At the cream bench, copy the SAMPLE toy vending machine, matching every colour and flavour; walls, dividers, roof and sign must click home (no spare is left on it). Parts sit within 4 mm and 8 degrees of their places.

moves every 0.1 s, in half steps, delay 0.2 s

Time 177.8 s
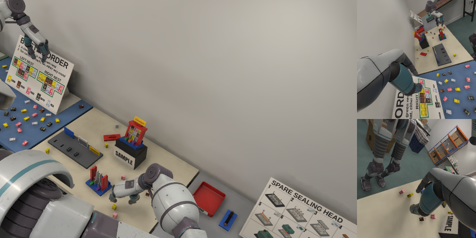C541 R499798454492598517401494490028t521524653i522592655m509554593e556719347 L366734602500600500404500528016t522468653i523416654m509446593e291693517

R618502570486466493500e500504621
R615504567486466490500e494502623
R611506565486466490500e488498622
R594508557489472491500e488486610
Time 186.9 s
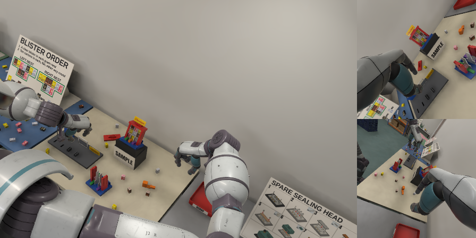C541 R556750468498600502422497563021t521529653i522587655m509554593e562696344 L441773509486596524426506433023t521472653i522412655m509446593e321722522

R562428470498518497500 L613538467508472509500e688554496
R548448477499514498500 L616538465507470507500e683558475
R533468485499510498500 L621540464507470507500e679552458
R519492492 L619540465508470509500e668544449
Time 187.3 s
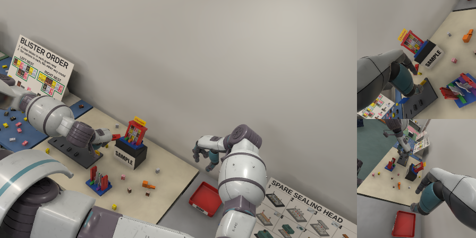C541 R570735462500600501431499572021t521529653i522587655m509554593e562690338 L464780503476594525441506419023t521472653i522412655m509446593e360732523

R509500499500502500500 L613538467508472509500e666498460
L611538468507474507500e672440475
L615536470507472507500e678418466
R499502498 L618538468504470507500e670438440
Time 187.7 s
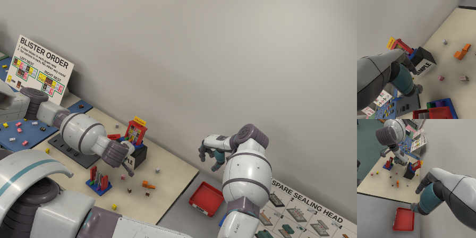C541 R572734461500600500433500574021t521529653i522587655m509554593e562689338 L488789495466591523459507409023t521472653i522412655m509446593e396731515

L616538465504470507500e651470417
L605536470503474505500e622494410
L582534475502480503500e588508416
L553528486501488502500
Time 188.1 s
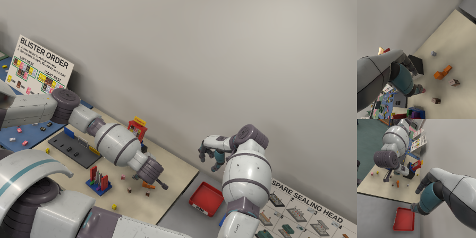C541 R572734461500600500433500574021t521529653i522587655m509554593e562689337 L511797488456588517480509403023t521472653i522412655m509446593e428723499

R497498502 L526520492502494499500
L509512499
L500508500
hold
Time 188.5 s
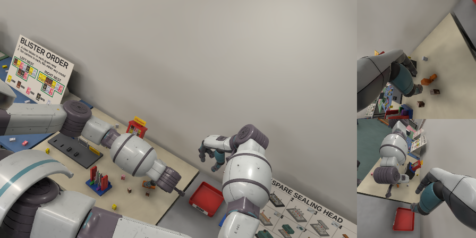C541 R572734461500600500433500574021t521529653i522587655m509554593e562689338 L519802486454587515486509401023t521472653i522412655m509446593e436726490

L500502500
hold
hold
hold
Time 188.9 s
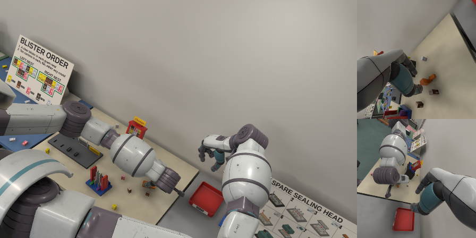C541 R572734461500600500433500574021t521529653i522587655m509554593e562689338 L519802486454588515486510401023t521472653i522412655m509446593e436726490

L499502498t500499500i500501500
L499506498t500496500i501504500e496516493
L499514498e493526490
L499520498t500496500i501504500e495526489
L499524498500500500500t500497500i500504500
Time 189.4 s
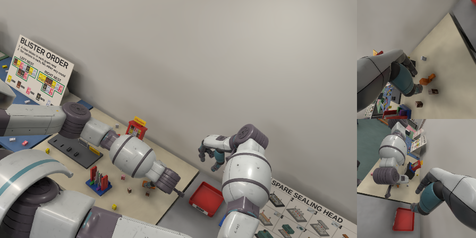C541 R572734461500600500433500574021t521529653i522587655m509554593e562689338 L519803486454588515486509401019t522469653i523415655m509446593e435728489

L500524500t500497500i500504500
L500518500t500497500i500504500
L500514500t499497500i500504500
Lt499497500i500504500
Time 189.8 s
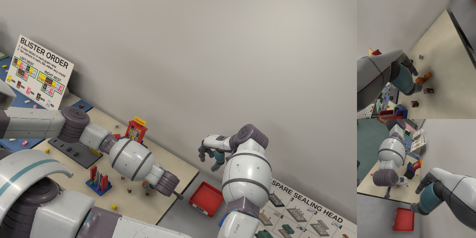C541 R572734461500600500433500574021t521529653i522587655m509554593e562689337 L518808486454588515486509401013t522466653i523419655m509446593e435732487

Lt500497500i501504500
Lt500496500i500504500
Lt500496500i500504500
Lt500496500i500504500
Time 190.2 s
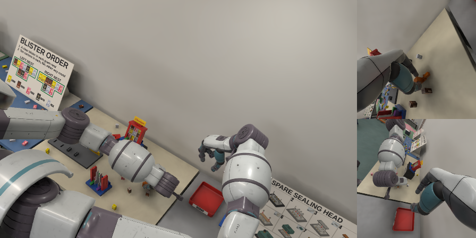C541 R572734461500600500433500574021t521529653i522587655m509554593e562689338 L519809486454588515486509401007t521462653i524424655m509446593e435732487

Lt500501500i500501500
Lt501497499i501504499m500500499
Lt501492497i501508497m500501496
Lt501488497i502510497
Lm500500496
Li502510497m500500496
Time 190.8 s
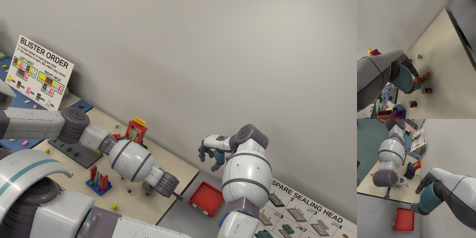C541 R572734461500600500433500574021t521529653i522587655m509554593e562689338 L519809486454588515486509401003t522460653i524427654m509446591e435732487

Lm500500496
Lm500500496
Lm500500496
hold
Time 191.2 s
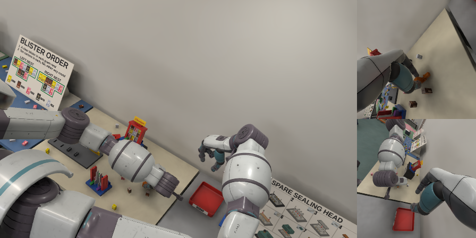C541 R572734461500600500433500574021t521529653i522587655m509554593e562689338 L519809486454588515486509401002t521459653i525427655m509446586e435732487

Lm500500496
L500494500
L500486500
L500466500m500498498
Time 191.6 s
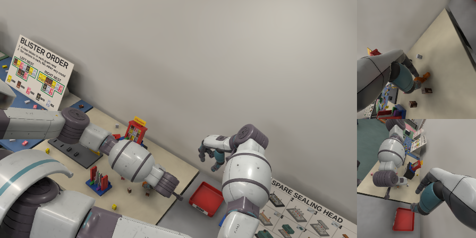C541 R572734461500600500433500574021t521529653i522587655m509554593e562689338 L518809486454588515486509401003t521459653i525427655m509446581e435732487

L496448498e505454525
L482436488500510500500e503426547
L463438474498520501500e490420557
L435458450499536503500e465450562
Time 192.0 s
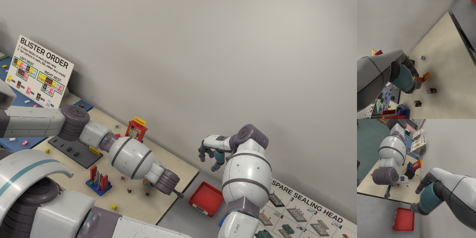C541 R572734461500600500433500574021t521529653i522587655m509554593e562689337 L518800485455588516485510402003t521459653i525427655m509444579e435723493

L410474435499548503500e445480561
L395490424498556504500e441484559
L388494421498560504500e448472555
L385498416499562503500e455468548
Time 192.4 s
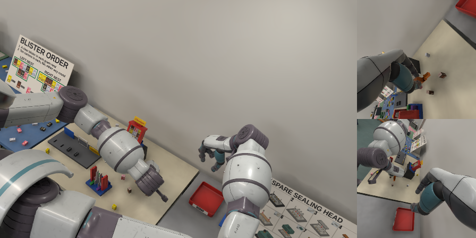C541 R572735461500600500433500574021t521529653i522587655m509554593e562689338 L504792475461588528457510410004t521459653i525427655m509444579e425716505

L385500419498564504500
L390498430498564504500e452478540
L398498446498566504500t502490498e450468541
L412498477498570504500e420462557
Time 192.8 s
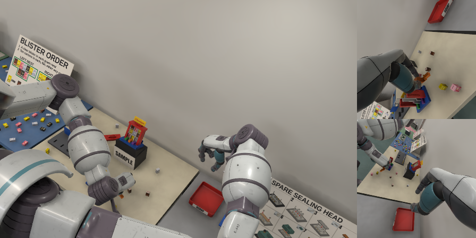C541 R572734461500600501433500574021t521529653i522587655m509554593e562689337 L482791458478587543421510440003t521459653i525427655m509444579e416710514

L429498509497574502500e390440572
L444498538497576502500e373402576
L456496556497578502500e366372569
L462498562497576502500e361366555
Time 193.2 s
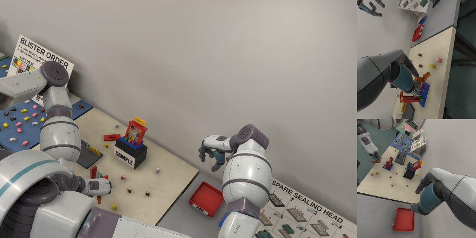C541 R572734461500600501433500574021t521529653i522587655m509554593e562690337 L466791455502587549401510487003t522459653i525427655m509444579e397697527

L462502557494572502500e362384538
L469512550496562501500e367432525
L475526541497550502500e375492515
L484544526497532502500e397544509
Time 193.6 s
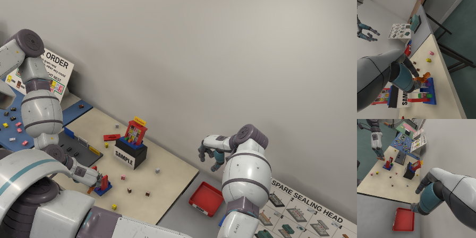C541 R572734461500600501433500574021t521529653i522587655m509554593e562689337 L460790467526587542408509539004t522459653i525427655m509444579e370675535

L493554514496516501500e423574501
L499550506e450574498
L498538501e468556495
L500522500e478536496
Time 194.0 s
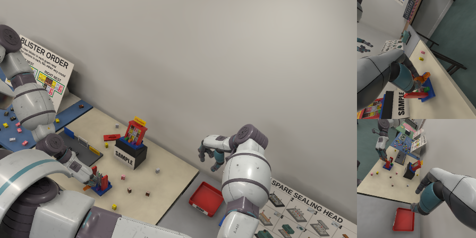C541 R572734461500600500433500574021t521529653i522587655m509554593e562689337 L457799472533588535418509556004t522459653i525427655m509444579e354687536

L500510500e481524496
Le486514497
hold
hold
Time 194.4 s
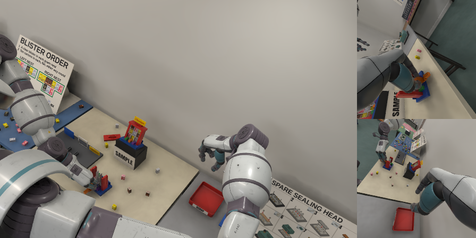C541 R572734461500600500433500574021t521529653i522587655m509554593e562689338 L457804472533588534418509556004t522459653i525427655m509444579e351692535

hold
hold
hold
Le496506501
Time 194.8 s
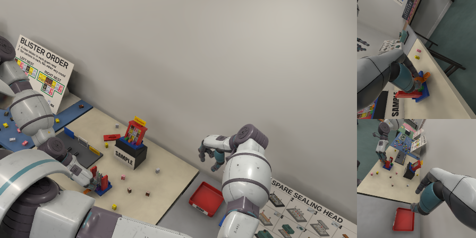C541 R572734461500600500433500574021t521529653i522587655m509554593e562689338 L457804472533588534418509556004t522459653i525427655m509444579e351692535

L503502501e490512500
L505502504e489516498
L510500508e488512496
L508504509e491512497
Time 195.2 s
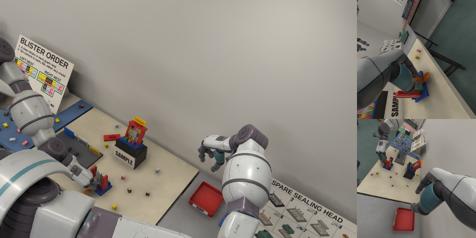C541 R572734461500600501433500574021t521529653i522587655m509554593e562689337 L458804472533588535418509556004t522459653i525427655m509444579e349694535

L510502510t503490497i501510497e491510497
L507504507e489514498
Le489514498
L502500503
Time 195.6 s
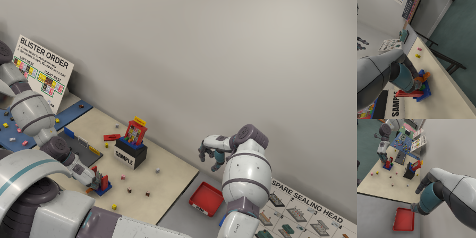C541 R572734461500600500433500574021t521529653i522587655m509554593e562689338 L459804474533588534418509556004t523459653i524426655m509444579e347697534

hold
hold
hold
Lt500493498i501508498
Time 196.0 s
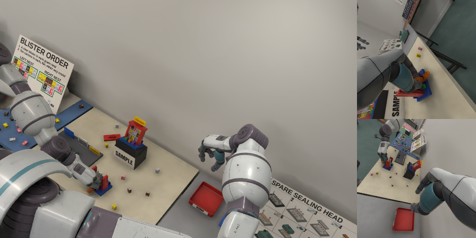C541 R572734461500600500433500574021t521529653i522587655m509554593e562689337 L460804474533588534418509556003t523459653i524426655m509444579e346698534

Lt500498499i500503499
Lt500501500i500499500
hold
Li500499500
Lt500501500i500499500
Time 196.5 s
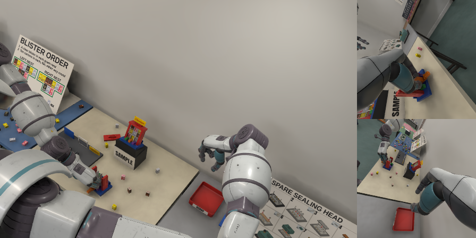C541 R572734461500600500433500574021t521529653i522587655m509554593e562689338 L460804474533588534418509556006t523461653i524425655m509444579e346698534

Lt501503500i500497500
Lt500508500i499492500m500502503
Lt499510500i498490500m500500505
Li498491500m500502509
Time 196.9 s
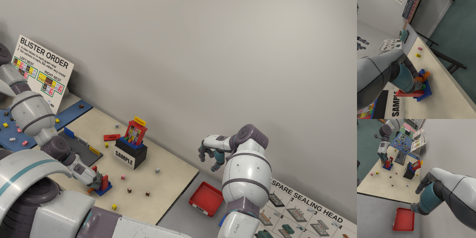C541 R572734461500600500433500574021t521529653i522587655m509554593e562689338 L460804474533588535418509556009t523463653i524423655m509444579e346698534

Lt499504500i499495500m500501509
Lm500502506
Lm500500504
Li500499500m500500503
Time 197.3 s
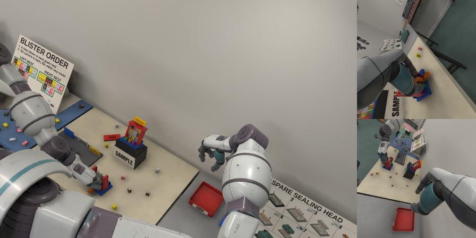C541 R572734461500600500433500574021t521529653i522587655m509554593e562689338 L460804474533588534418509556021t522471653i522413655m509447589e346698534

Lm500499502
Lm500499502
L500498500
L500486500
L500470500
L500446500
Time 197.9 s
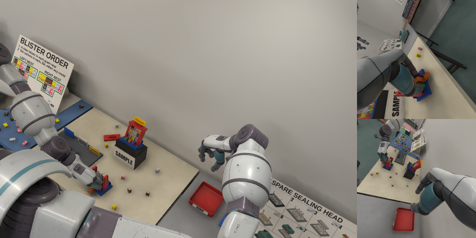C541 R572734461500600500433500574021t521529653i522587655m509554593e562689338 L460804474533588534418509556022t522472653i522412655m509446593e346697534

L500426500
L501410502e500416507
L500410507500502500500e499406506
L502430528500504500500e488414501
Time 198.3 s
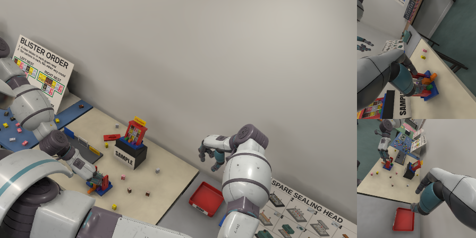C541 R572734461500600500433500574021t521529653i522587655m509554593e562689338 L460791475534588535418509556022t522472653i522412655m509446593e345685536

L502460552498506501500e479430497
L503494583498510501500
L503524607500514500500
L503542621500516500500
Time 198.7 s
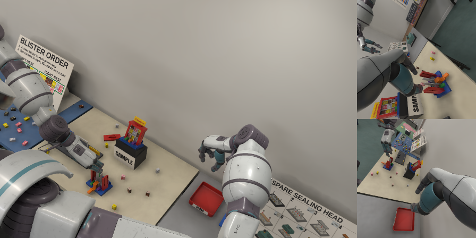C541 R572734461500600501433500574021t521529653i522587655m509554593e562689338 L460779482535588533420510559022t522472653i522412655m509446593e341670535

L503546626500516500500
L506546626500518500500
L505548625501518502500
L504550623499516503500
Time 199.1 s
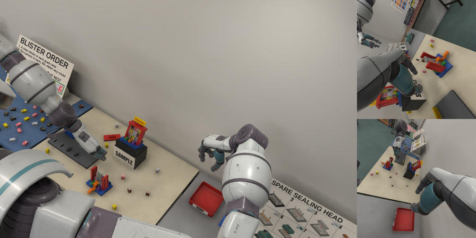C541 R572734461500600500433500574021t521529653i522587655m509554593e562689338 L460787507539587529428510568022t522472653i522412655m509446593e338669535

L505548618498514501500
L504544599500512500500
L503538575502508499500
L501528545503504501500
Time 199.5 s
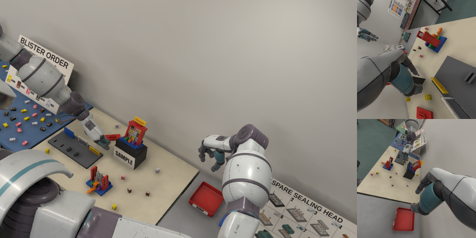C541 R572734461500600500433500574021t521529653i522587655m509554593e562689338 L461797532542588523437510577022t522472653i522412655m509446593e344674536

L501520519501502502500
L502510503
L500504500
hold
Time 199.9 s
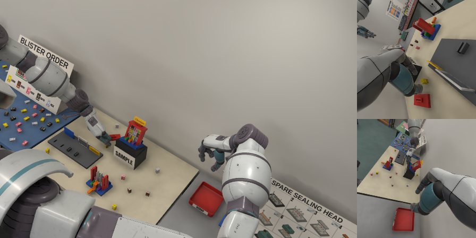C541 R572734461500600500433500574021t521529653i522587655m509554593e562689338 L461803540543588522439510579022t522472653i522412655m509446593e347677536

hold
hold
L500504500500502500500t499497500i500504500
L501508502t499495500i500506500
